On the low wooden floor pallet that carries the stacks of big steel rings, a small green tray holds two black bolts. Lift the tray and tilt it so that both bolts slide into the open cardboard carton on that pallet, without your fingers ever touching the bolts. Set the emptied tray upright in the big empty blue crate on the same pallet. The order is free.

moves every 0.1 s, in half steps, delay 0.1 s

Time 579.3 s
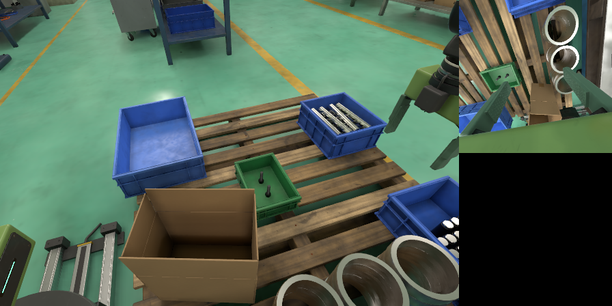C544 R588589336500600500528500404104e499463297

hold
B500500505
B500500516
B500500532
B500500548
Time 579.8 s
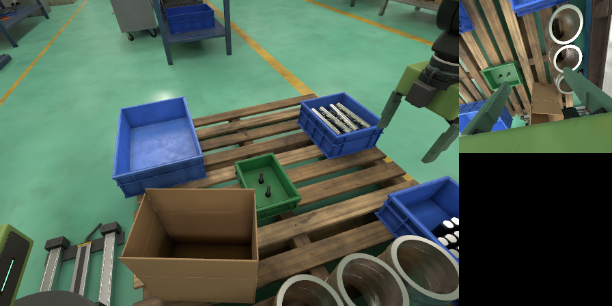C544 R585589343500600500531500405104e498463299

B500500560
B500500567
B500500569
B500500568
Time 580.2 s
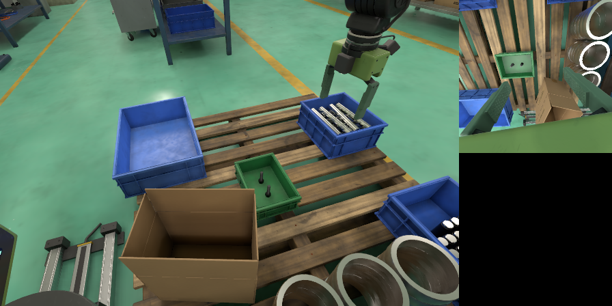C544 R562589382500600500548500412104e486463321

B500500563
B500500554
B500500541
B500500526
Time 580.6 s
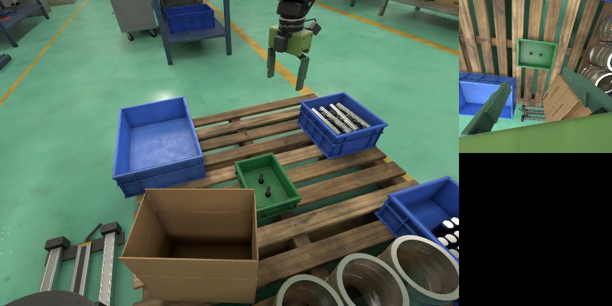C544 R533589415500600500563500422104e468463343

hold
hold
hold
hold
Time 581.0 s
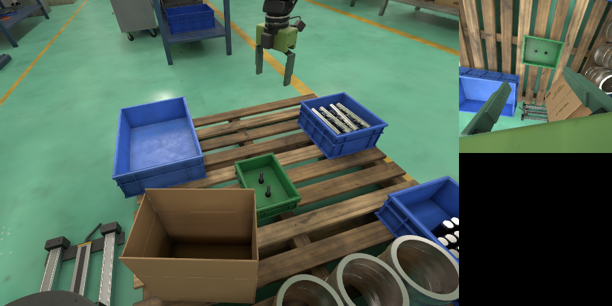C544 R528589420500600500565500424104e463463348

R501504499
R506518497497494500500
R513538496496486501500
R519558493494480503500
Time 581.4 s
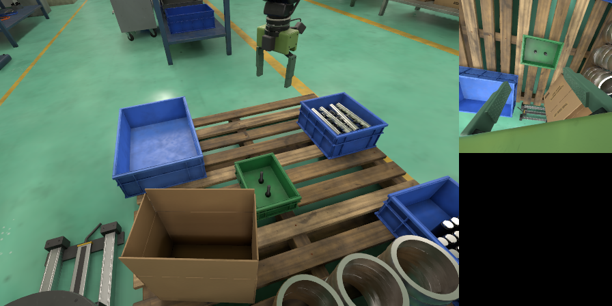C544 R529592420500600499567499426104e464464348

R524568491493474501500
R526582489491470503500
R530592488490466504492
R531598487489464503500
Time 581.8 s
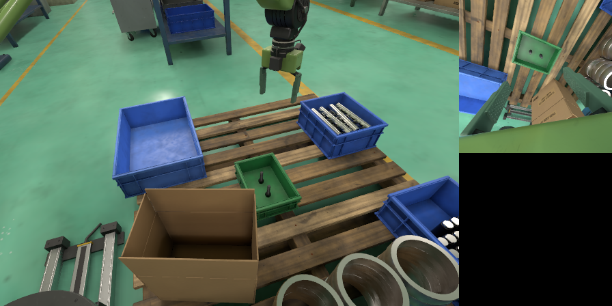C544 R534608418498600493581497441104e470475353

R530598488490464501484
R527598488490466501500
R527598488489466503492
R526598489489464503500
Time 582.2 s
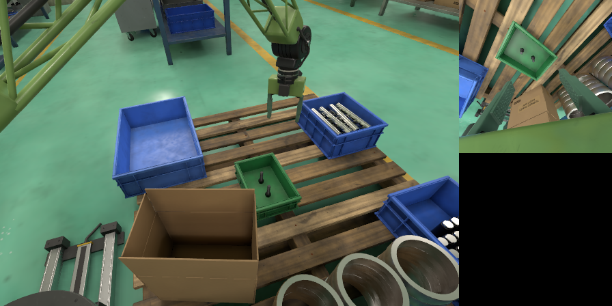C544 R540629415499599485594495465085e478491359

R524600491490464501491
R521602491491466503500
R521602491490466504491
R520604492489464503500
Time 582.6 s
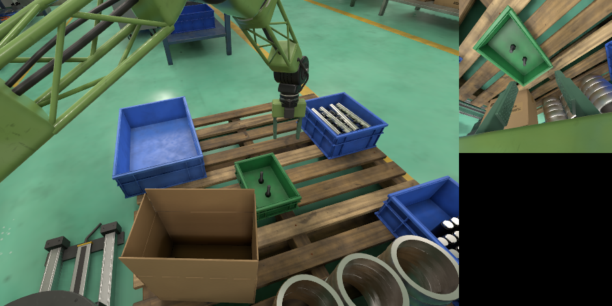C544 R545650413502597477600496491070e484509364

R517604495490466501491
R514602495492468500500
R511594495493472501491
R507582496493476501500
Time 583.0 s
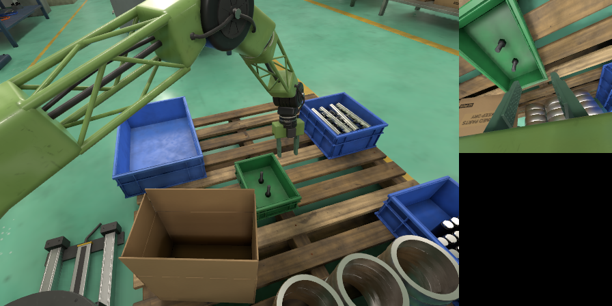C544 R549673411506595471599498516054e488529369

R506568497496482501500
R503550500497488500500
R503534500
R500518500500498500500
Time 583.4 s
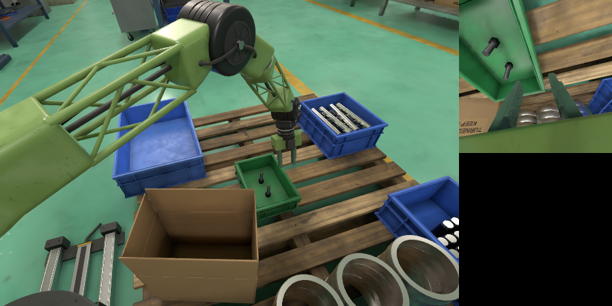C544 R550686411509595469596500528048e489542372

R499508499500498500500
hold
R500500500
hold
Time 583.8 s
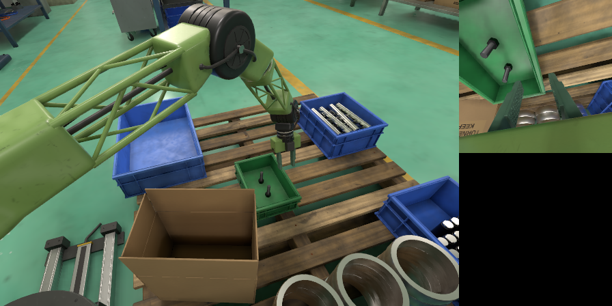C544 R550687411509595469596500529048e489544372

hold
R501512501
R506528503
R504548502
R501558501
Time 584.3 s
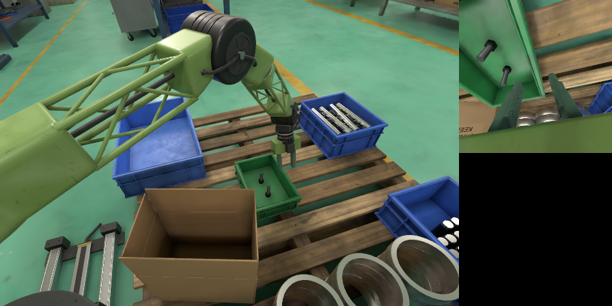C544 R551691411509595469596500529048e490547373

R500570500
R500572500
R500566500
R500552500501500499488
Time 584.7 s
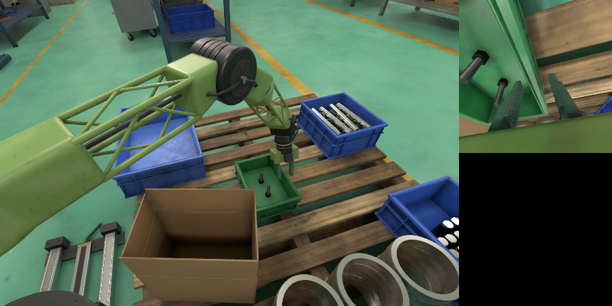C544 R551706411509594468596500529048e491560374

R500538500
R500526500500500500500
R500512500
R500504500
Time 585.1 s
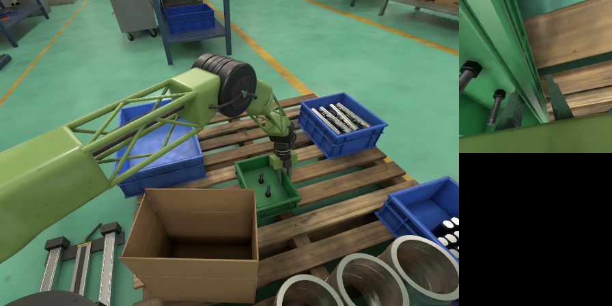C544 R551713411509594469596500529036e491569374

R500502500500500500464
hold
R500500500
hold
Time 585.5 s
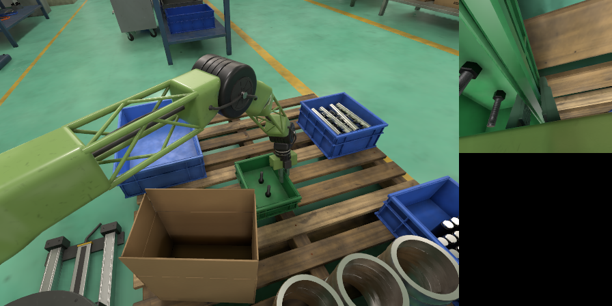C544 R551714411509594469596500529016e491569374

hold
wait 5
R501498499
hold
hold
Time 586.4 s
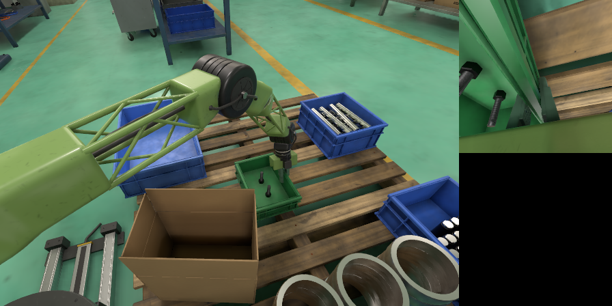C544 R551714411509594468596500528015e491569374

R501498501
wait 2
R500492500
R500482500e500480500
R499470501e499472501
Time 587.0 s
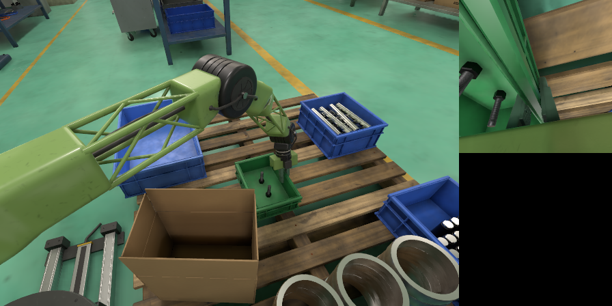C544 R551714411509594469596500529015e491569374

R499460501e501464499
R497450500e501456499
R499438499e501444499
R497440500e501446499
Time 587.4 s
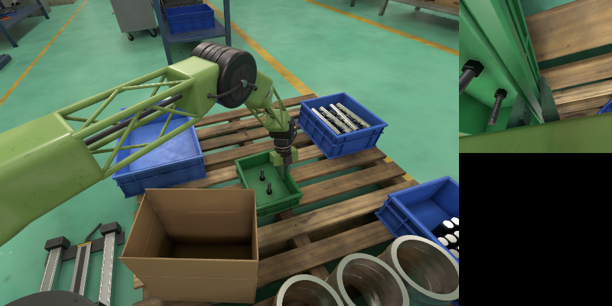C544 R551706411511594469596498529016e491561374

R499446499e501452499
R500456500497500506500e500460497
R500458500e501464499
R499456501e501458501
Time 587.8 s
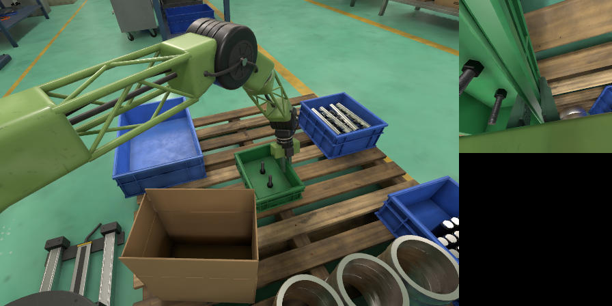C544 R551695411510594469596499529016e491550374

R499452501e500454500
R500456500e501458499
R500456500e501458499
R499452501500500506500e501454499
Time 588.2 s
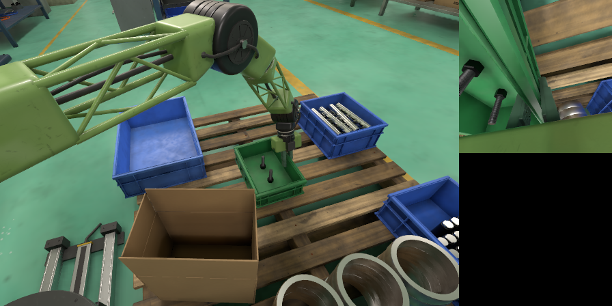C544 R551686411510594468596499529016e491542374

R499454501e499454499
R500452500e500454500
R499454499e500454500
R500456500e499456501
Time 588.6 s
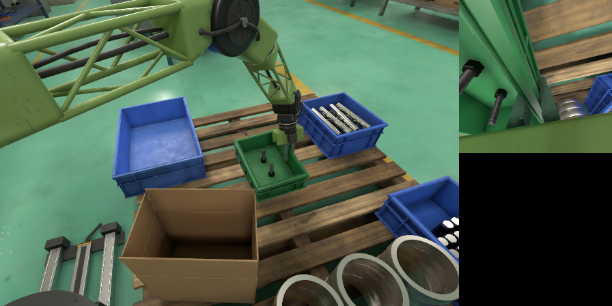C544 R551677411509595469596500529016e491532374

R500458500e499460501
R500454503e499458501
R500454503e499458501
R500458500e499460501
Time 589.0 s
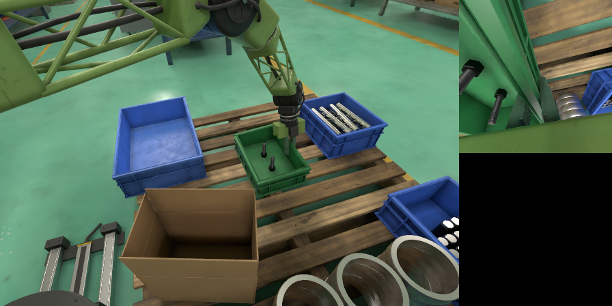C544 R551668411509595469596500529016e491523374

R500466500e500466503
R500474500e500478500
R499486501
hold
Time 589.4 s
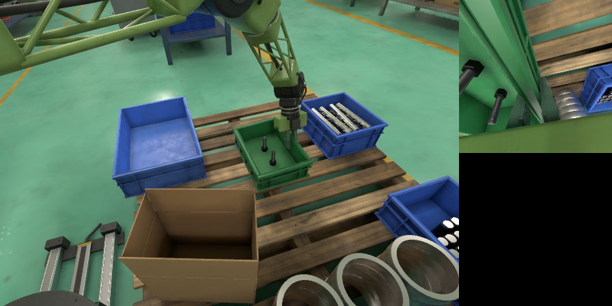C544 R551661411509595469596500529016e491516374

hold
hold
hold
R499480499
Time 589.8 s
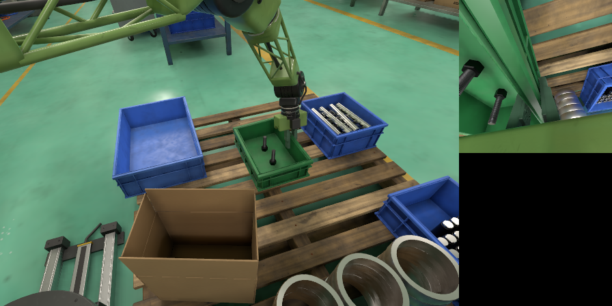C544 R551661411509595469596500529016e491516374

R499460499
R497438497
R496426496498502504500
R493412481498512504500
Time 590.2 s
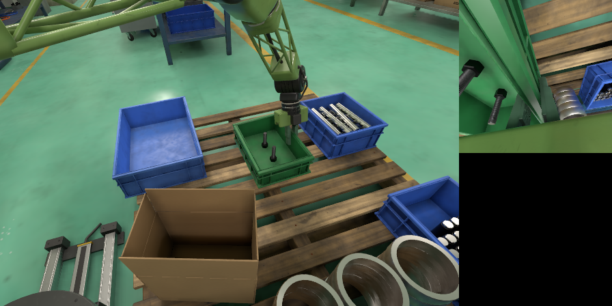C544 R551654411509595469596500529016e491510373

R491404467497522503500
R487408449497530503500
R479420437498534504500
R472428424500538503500
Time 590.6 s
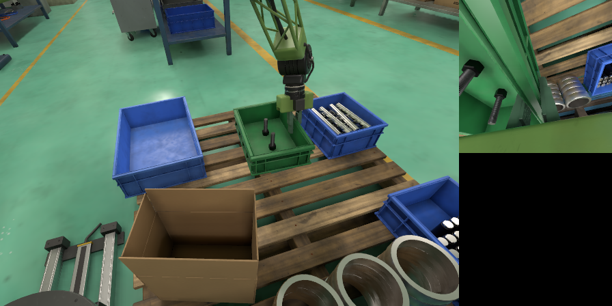C544 R549636405505594468599499515016e492490370

R467432419499538501500
R464438413496536498500
R461444410496536496500
R457446406497534494500
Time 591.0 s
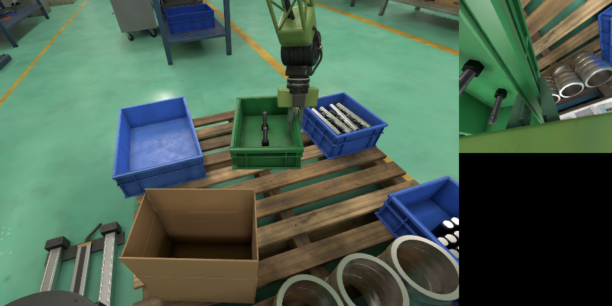C544 R543623388499594467599497487016e493470361

R456448404497534494500
R451452405494532494500
R449456405494530494500
R449458405494528494500
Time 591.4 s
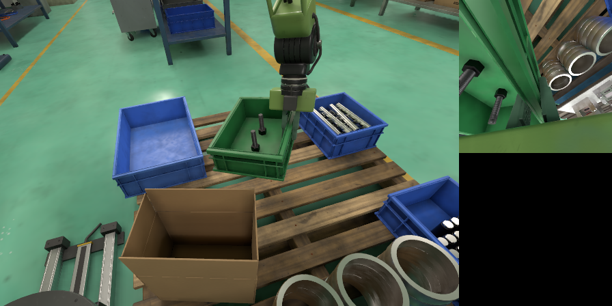C544 R533613368498594466592488463016e492452353

R447460404494528494500
R446462405493528493500
R443464405492526494500
R443466405492526494500
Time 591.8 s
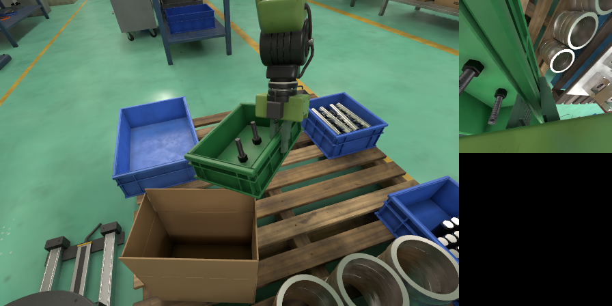C544 R522605347498592462581479445016e491439345

R442468404490526493500
R439470407490526493500
R436472406492524494500
R436472406492524494500
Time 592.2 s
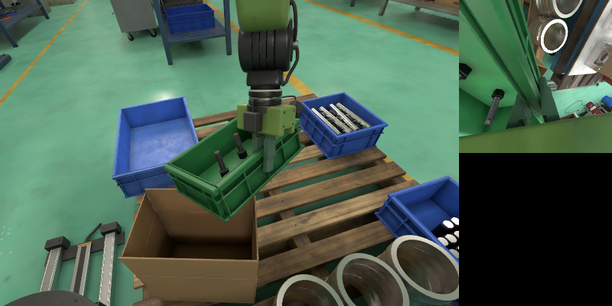C544 R510599327497589455567468433016e490430339

R434474405489526494500
R434476408487526495500
R433478409487524495500
R436480415490522496500
